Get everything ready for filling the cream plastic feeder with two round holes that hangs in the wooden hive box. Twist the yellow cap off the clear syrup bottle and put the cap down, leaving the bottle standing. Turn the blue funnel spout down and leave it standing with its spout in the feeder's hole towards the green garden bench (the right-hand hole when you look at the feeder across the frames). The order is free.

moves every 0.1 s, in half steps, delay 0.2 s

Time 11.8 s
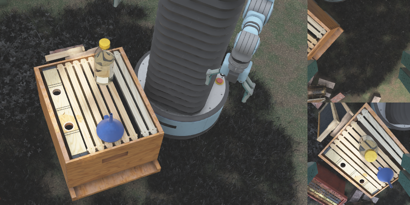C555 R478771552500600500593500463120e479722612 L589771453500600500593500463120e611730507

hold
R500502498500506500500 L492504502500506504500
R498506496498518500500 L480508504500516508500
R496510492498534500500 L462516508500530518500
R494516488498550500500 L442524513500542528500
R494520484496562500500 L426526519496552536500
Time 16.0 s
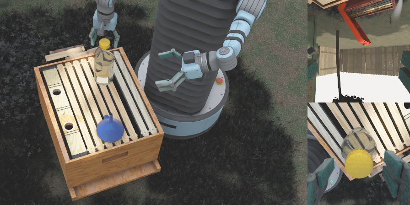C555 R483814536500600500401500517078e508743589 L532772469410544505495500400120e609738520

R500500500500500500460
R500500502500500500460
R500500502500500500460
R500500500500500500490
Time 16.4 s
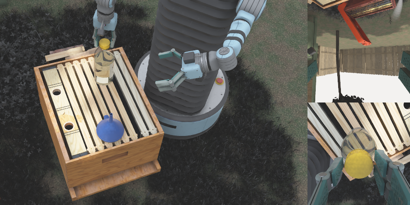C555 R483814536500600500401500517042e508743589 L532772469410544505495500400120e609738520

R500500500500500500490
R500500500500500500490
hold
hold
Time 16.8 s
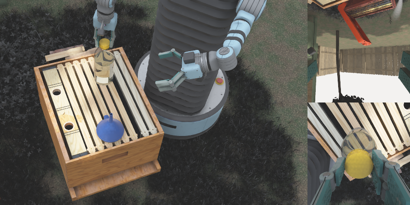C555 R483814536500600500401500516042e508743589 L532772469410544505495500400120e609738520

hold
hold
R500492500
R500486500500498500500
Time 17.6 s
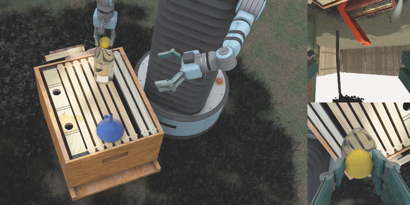C555 R483810535500600500401500515043e508743589 L532772468410544505495500400120e609738520

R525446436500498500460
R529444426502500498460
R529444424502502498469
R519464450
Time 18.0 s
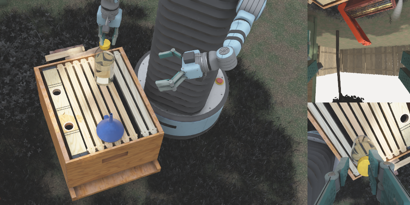C555 R488798523499600500401499513022e511744581 L532772469410544505495500400120e609738520

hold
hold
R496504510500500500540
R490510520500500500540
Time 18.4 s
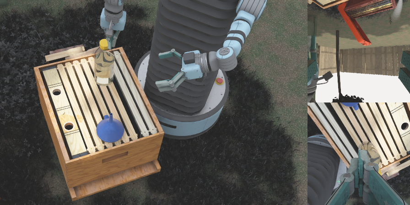C555 R491791515500600501401500514000e514742570 L532772469410543505495500400120e609738520

R484520536500498500540
R481524548498498500540
R477524556498498500540
R477524560500496500531
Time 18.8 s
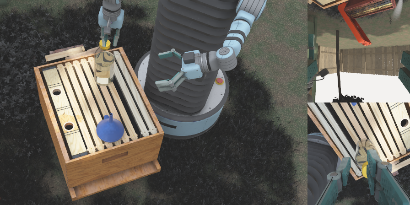C555 R489795521500600501401500513036e512743574 L532772469410544505495500400120e609738520

R481520554
R487514542500498500500
R492508526
R498502510
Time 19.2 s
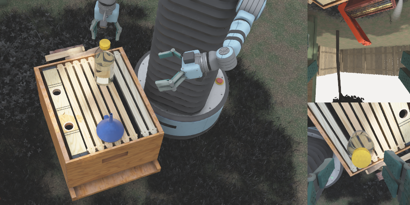C555 R484799532500600500401500511077e507743587 L532772469410544505495500400120e609738520

R500500502
hold
R500500500
hold
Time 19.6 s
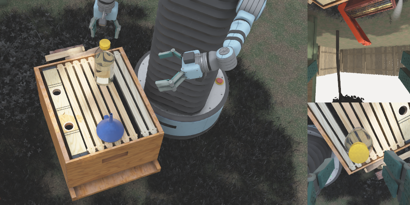C555 R484800535500600500401500510077e506743591 L532772469410544505495500400120e609738520

hold
R500510500
R500522500500502500500
R500536500500506500500
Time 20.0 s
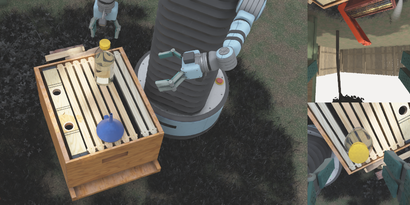C555 R483800535500600500401500510077e506743591 L532772469410544505495500400120e609738520

R500548502500508500500
R500548502500506502500
R500538502500504502500
R500522502498504502500
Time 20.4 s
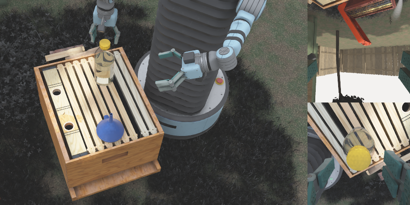C555 R483809535501600500401501515077e507743589 L532772469410544505495500400120e609738520

R500508500
R500502500
R500502500500500500500
hold
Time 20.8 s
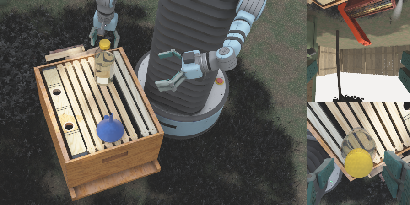C555 R483814535500600500401500517077e509744588 L532772469410544505495500400120e609738520

R500498500500500500460
R500498500500500500460
R500500500500500500460
R500500500500500500460
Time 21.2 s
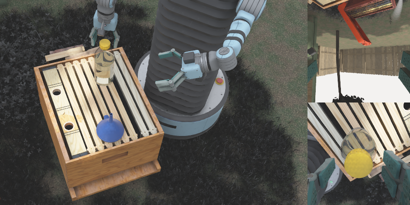C555 R483814535500600500401500517070e509744588 L532772469410544505495500400120e609738520

R500500500500500500460
R500500500500500500490
R500500500500500500490
R500500500500500500490
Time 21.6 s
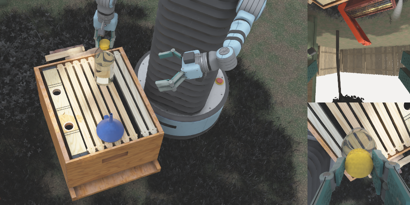C555 R484814535500600500401500517041e509744588 L532772469410544505495500400120e609738520

hold
hold
hold
hold
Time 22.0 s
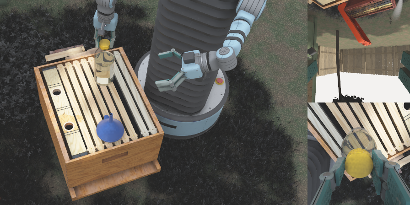C555 R484814535500600500401500517041e509744588 L532772469410544505495500400120e609738520

R500494500
R500486500500498500500
R502470492500496500500
R506456484500496500500
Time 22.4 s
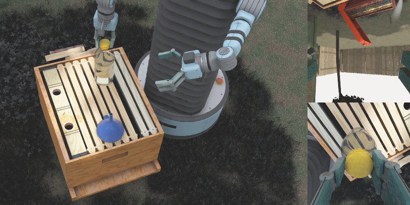C555 R484814535500600500401500517041e509744588 L532772469410544505495500400120e609738520

R514440466500496500500
R521436448
R527438432
R531438424
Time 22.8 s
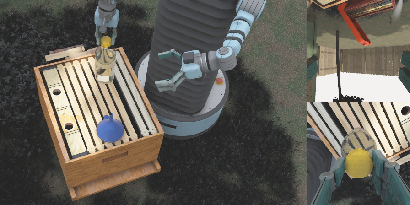C555 R485804530500600501401499514041e509744586 L532772469410544505495500400120e609738520

R533434418
R533436420
R535438422
R537436422
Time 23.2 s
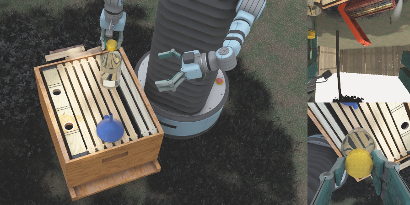C555 R492791513500600501401500514041e514742570 L532772469410544505495500400120e609738520

R537434424498498498500
R537434424498496498500
R537432424498494500500
R539428424496492500500
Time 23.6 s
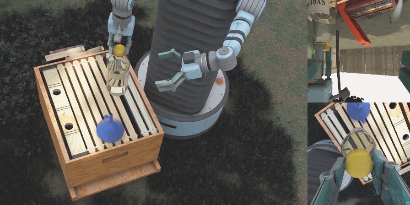C555 R499779496500600501401500513041e520736553 L532772469410544505495500400120e609738520

R537428428496490500500
R537430430498488498500
R531434440498488500500
R525444452496490500500
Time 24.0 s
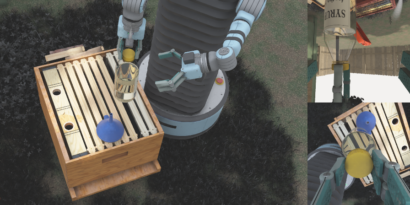C555 R508765480500600501400500506041e524725537 L532772468410544505495500400120e609738520

R518460468496494500500
R512474484498496498500
R504484496
hold
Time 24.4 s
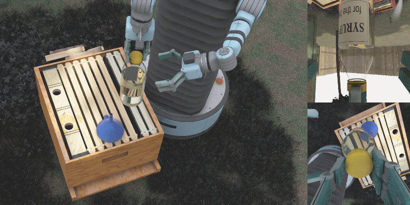C555 R513755470500600500400500500041e525713527 L532772468410544505495500400120e609738520

R500494502
hold
hold
hold
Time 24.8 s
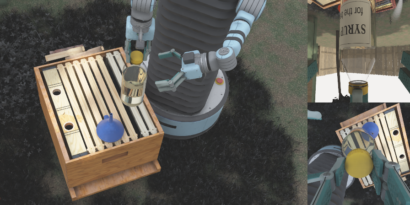C555 R513755470500600500400500499041e525712527 L532772469410544505495500400120e609738520

R502492502
hold
hold
L490504502
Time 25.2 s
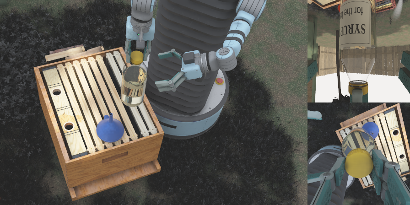C555 R513755470500600500400500499041e525712527 L532772468410544505495500400120e609738520

L474512502
L456520503
L442526503500498500484
L434528505
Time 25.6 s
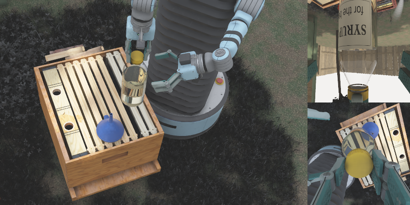C555 R513755470500600500400500499041e525712527 L528774468410543505495500400120e607737519

L438528507498500500500
L460520504
R502492502 L480512502
L492504502500498498500
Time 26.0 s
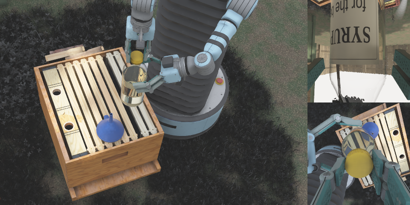C555 R513755470500600500400500499041e525712527 L515780470409542505495500400104e597729512

hold
hold
L500500502500500500460
L500500500500500500460
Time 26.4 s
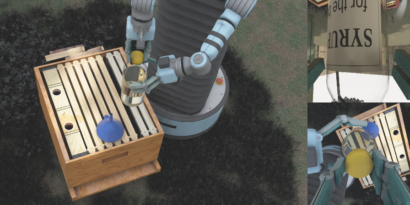C555 R513755470500600500400500499041e525712527 L513781470410543504496501400104e595725509

L502498500500500500460
L502498502500500500460
L502498502500500500490
L502498502500500500490
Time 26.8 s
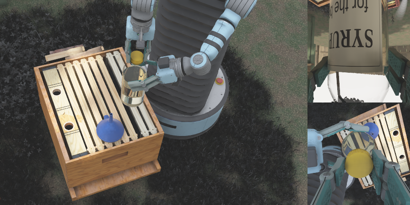C555 R513755470501600500400500499041e525712527 L513781470410543505495501400081e595725509

L500500500500500500490
L500500500500500500490
L502500500500498498490
hold
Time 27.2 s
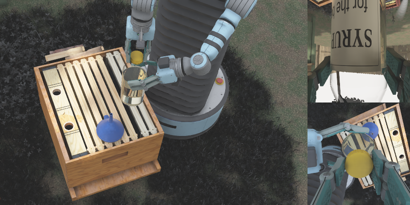C555 R513755470500600500400500499041e525712527 L513781470410543505495501400077e595724508

L500498502500500500500
hold
R502492504500496500500
R502492504500470500500
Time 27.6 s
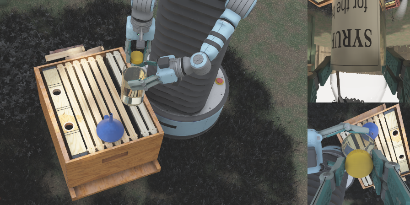C555 R513755470500600500400500499041e525713527 L513781470410543505495500400076e595725509

R502492504502440500500
R502490504502420500500
R502490504502410498500
R502490502502408498500
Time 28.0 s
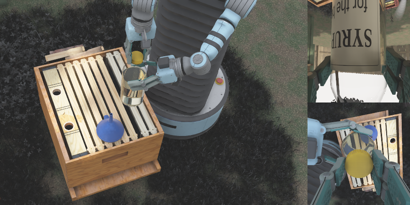C555 R513755470500600499404499471041e526713527 L513782470410543504496500400076e595725509

R502490502502410500500
R502490504502418500500
R502492504502430500500
R502492504502458500500
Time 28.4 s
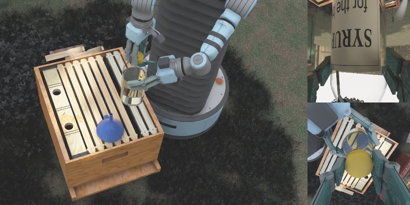C555 R513755470500600499443499418041e526713527 L513781470410543505495501400076e595725509

R502492504502486500500
hold
hold
L500498500498500500524
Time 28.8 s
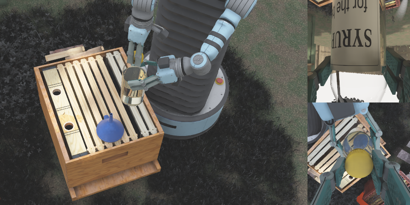C555 R513755470500600499467499406041e526713527 L513781470410543505495501400076e595725509

hold
hold
R500490500
R500492500 L502498502
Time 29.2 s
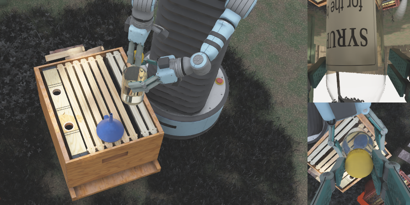C555 R513755470500600500467500406041e526713527 L513781469410543504495500400099e595724509

L510494500
R500494504 L520488500500500500520
R498502510500502500500 L540478498
R492514520500504500500 L556472497
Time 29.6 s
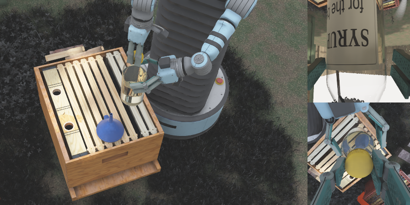C555 R513754470500600500467500406041e525712527 L514781469410543504495500400101e595726510

R482528536500508500500 L558472501
R475542552500510500500 L550476505
R469554566502512500500 L534484506
R465558572504512502500 L516492504
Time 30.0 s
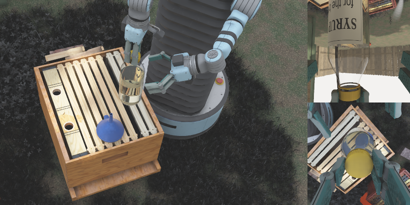C555 R510760475501600499463499407041e525718531 L525775469410544504496500400120e603734518

R465558576504510502500 L506496502
R465556576502506500500
R465554576502504500500 L502498502500500500500
R465554578502504502500
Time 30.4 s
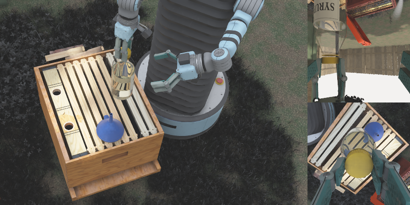C555 R502774491500600499455500410041e523731544 L529774469410543504495500400120e606737520

R465552578
R467552580
R467552580
R467552582
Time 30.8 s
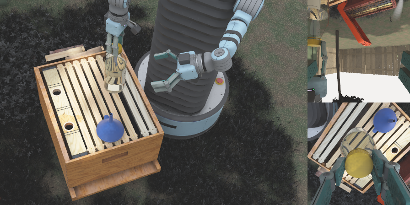C555 R494787508500600499454499411041e518740561 L529774469410543504495500400120e606737520

R469550580
R473550578
R477546568502502500500
R483540550502504500500
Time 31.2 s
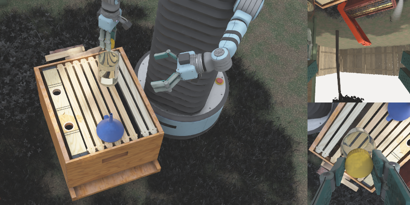C555 R487800525500600499454499411041e511744579 L529774469410543504495500400120e606737520

R488536532
R494526516500504502500
R498518506
R500514502
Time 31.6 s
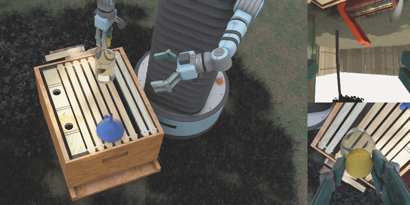C555 R484811535501600500452500412041e508743589 L529774469410543504495500400120e606737520

R502508500
R502508500
hold
R500510500
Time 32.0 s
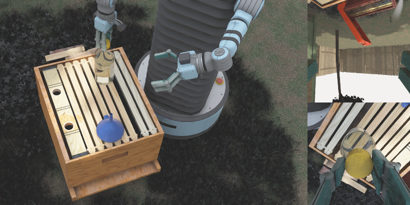C555 R484813535500600500451500413041e509743588 L529774469410543504495500400120e606737520

hold
hold
hold
hold
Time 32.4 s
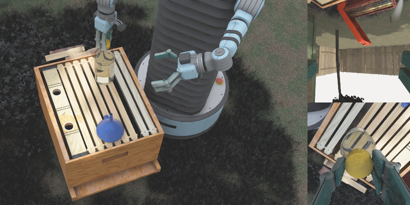C555 R484813535500600500451500413041e509743589 L529774469410543504495500400120e606737520

L496500498
hold
hold
L498502498
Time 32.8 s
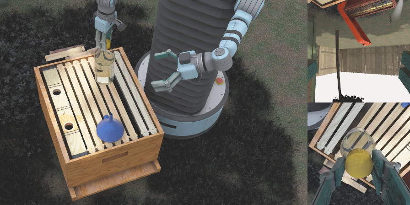C555 R484813535499600500451500413041e509744588 L529773469410543504495500400120e606737520

hold
hold
R500510500500466498500
R500510500500428498500
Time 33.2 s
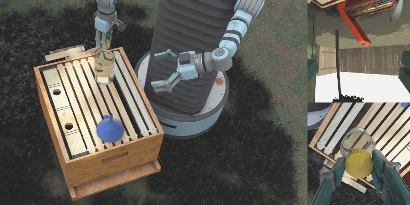C555 R484813535499600500451500413041e509744588 L529774469410543504495500400120e606737519

R500510500500406500500
R500510500500398500500
R500510500502394500500
R500510500500396500500
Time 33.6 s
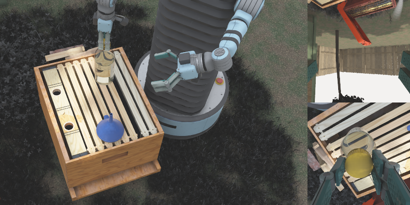C555 R484813535500600500503500400041e509743589 L529774469410543504495500400120e606737519

R498510500500394500500
R498510500500392500500
R498510500500392502500
R500510500500392502500
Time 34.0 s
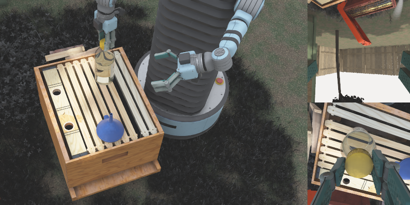C555 R484813535501600500573499431041e508743588 L529774469410543504495500400120e606737519

R500510498500394502500
R500510498500392500500
R500510498500392500500
R500510500498394500500
